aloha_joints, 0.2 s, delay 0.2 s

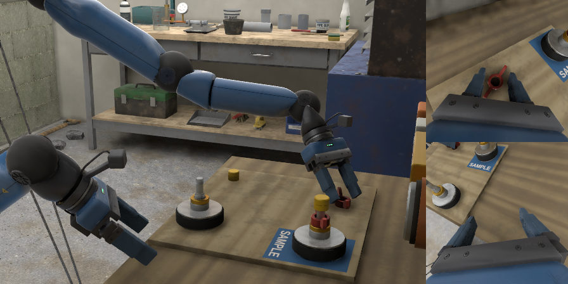R joints 28 -5 129 37 -93 140, 478 -273 882, 63 35 -69, 44 -89 -5, 94. L joints 0 52 32 39 -58 118, 806 95 840, 46 -54 -71, -76 -65 0, 50. Torso joints 592. Camera 781 -1082 1331, -21 93 -31, 98 22 0
[-0.001, 0.914, 0.565, 0.678, -1.020, 2.057, 0.53, 0.485, -0.083, 2.244, 0.648, -1.630, 2.438, 1.00, 0.592]

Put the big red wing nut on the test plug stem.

[-0.002, 0.929, 0.509, 0.693, -0.987, 2.027, 0.11, 0.484, -0.083, 2.243, 0.648, -1.630, 2.438, 1.00, 0.592]
